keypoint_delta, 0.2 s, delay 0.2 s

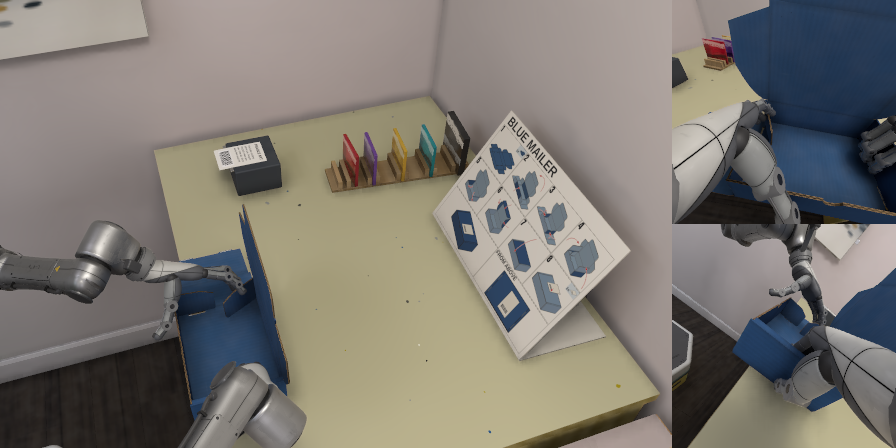R -155 1055 594, -7 98 16, -38 -17 91, 3, tips 18 43 132, 25 64 135, 7 63 133, -11 62 130. L -246 1019 759, 36 77 -52, -74 -10 -66, 104, tips 6 39 115, 25 -140 113, 2 -144 112, -11 -143 109. Base. Camera 1074, 0 71 71, 100 -1 0

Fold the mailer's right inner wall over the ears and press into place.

R500500500498499504502500496t496523490i497485493m499491495r500496499 L497466508497498498497502496t500497502i498506506m505506506r500506505 B500500500
